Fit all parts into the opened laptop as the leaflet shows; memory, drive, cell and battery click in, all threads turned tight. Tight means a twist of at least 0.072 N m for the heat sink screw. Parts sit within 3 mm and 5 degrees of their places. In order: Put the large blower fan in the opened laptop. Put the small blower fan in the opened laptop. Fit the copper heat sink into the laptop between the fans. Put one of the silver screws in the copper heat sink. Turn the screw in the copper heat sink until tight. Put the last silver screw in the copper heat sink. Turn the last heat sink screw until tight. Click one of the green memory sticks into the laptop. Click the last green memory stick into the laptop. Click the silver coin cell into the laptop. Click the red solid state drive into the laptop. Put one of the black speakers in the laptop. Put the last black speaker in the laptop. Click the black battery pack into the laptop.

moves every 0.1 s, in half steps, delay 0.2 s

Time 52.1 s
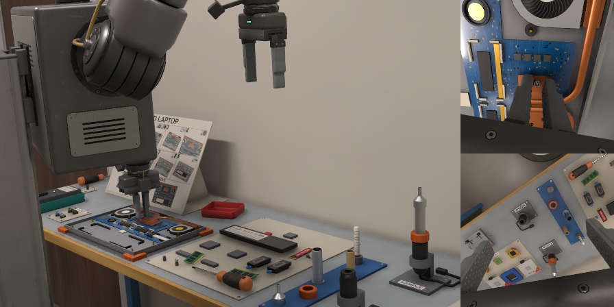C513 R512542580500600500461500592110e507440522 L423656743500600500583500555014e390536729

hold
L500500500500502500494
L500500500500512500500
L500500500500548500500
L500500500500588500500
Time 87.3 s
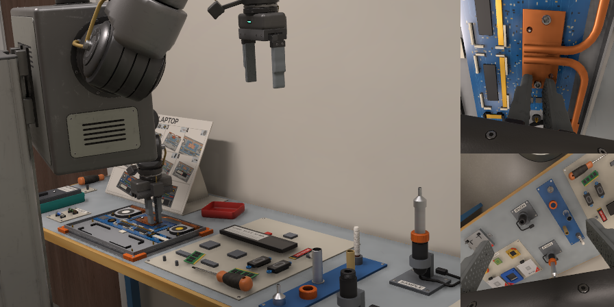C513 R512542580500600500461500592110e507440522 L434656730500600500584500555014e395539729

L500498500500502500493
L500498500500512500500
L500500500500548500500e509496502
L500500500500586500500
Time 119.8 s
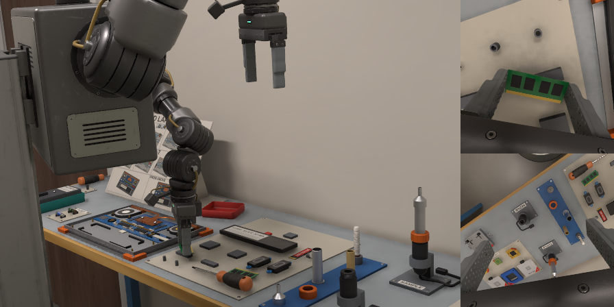C513 R512542580500600500461500592110e507440522 L459656672496600500476499597068e438555720

hold
hold
hold
L500500500
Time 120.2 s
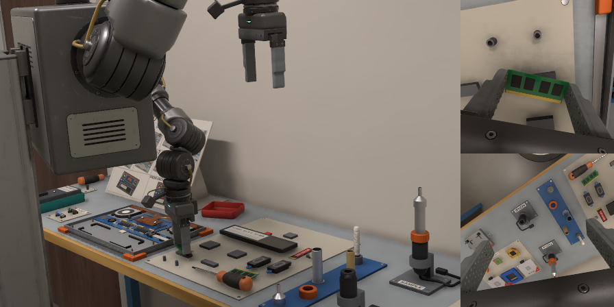C513 R512542580500600500461500592110e507440522 L457656674500600500464500593068e433555721

hold
L498504499498500499500
L500510497
L500512497
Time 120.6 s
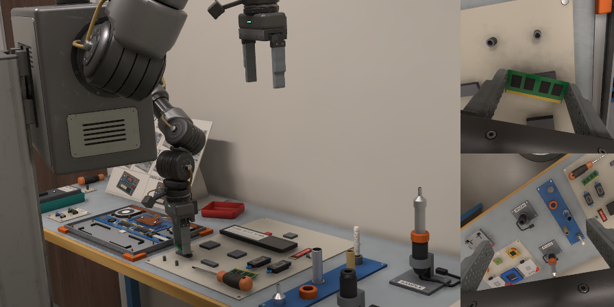C513 R512542580500600500461500592110e507440522 L457656674500600500464500593068e433555721

L501510498
L500508500
L500506500
L498504499
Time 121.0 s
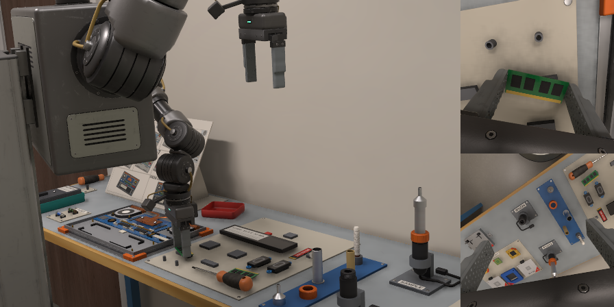C513 R512542580500600500461500592110e507440522 L457659673500600500464501593068e433556721

L500504500
hold
L500500500
hold
hold
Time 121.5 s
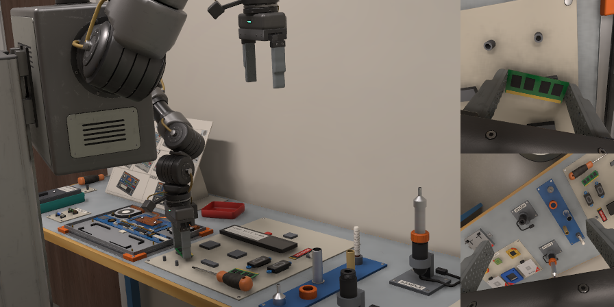C513 R512542580500600500461500592110e507440522 L457659673500600500464500593068e433556721

hold
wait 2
L500500500500500500512
hold
hold
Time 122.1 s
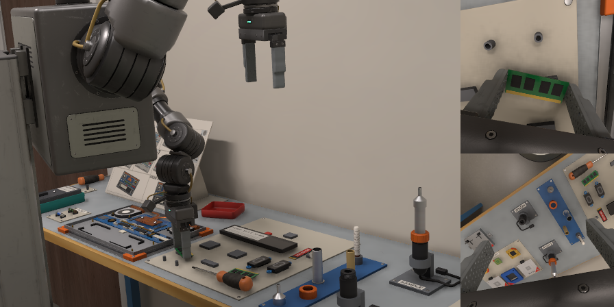C513 R512542580500600500461500592110e507440522 L457659673500600500464501593068e433556721

hold
L498496499
L498486499
L502478501
L505472504
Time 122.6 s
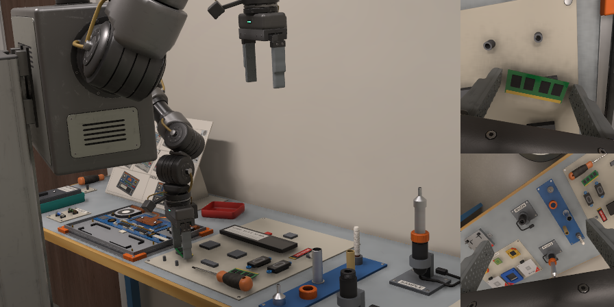C513 R512542580500600500461500592110e507440522 L457659673500600500464501593080e433556721

L506476502502504501500
L504484501502520501500
L501496498500540500462
L500500500500564500500
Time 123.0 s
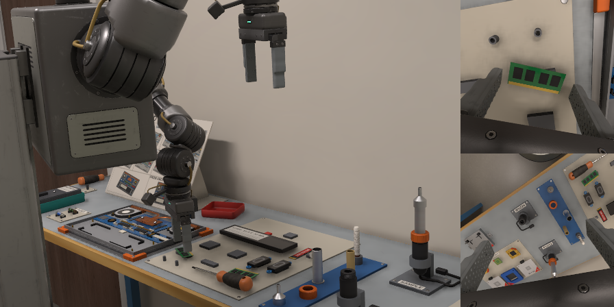C513 R512542580500600500461500592110e507440522 L458654674500600500465500594080e433553722

L500500500500584500500
L500500500500596500500e511490499
L500500500500602500500
L500500500500604500500
